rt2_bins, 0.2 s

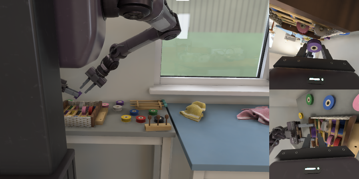R 509 43 139, 1 71 -70, -1 -70 -71, 24. L 508 84 110, 7 -90 -43, 97 17 -18, 51. Camera -468 -228 411, 96 0 -27, 0 -100 1

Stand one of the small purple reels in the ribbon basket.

0 128 128 128 128 128 128 200 129 128 128 128 128 128 161
